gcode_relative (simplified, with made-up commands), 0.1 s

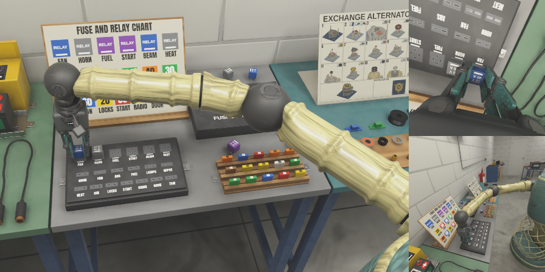R 918 205 875, 0 0 -100, 43 90 0, 27. Base. Camera 109 450 1747, 53 -46 -71, -60 -79 6

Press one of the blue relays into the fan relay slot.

G91 G1 X-0.8 Y0.3 Z-2.8 A0.0 B0.0 C0.0 S0.1
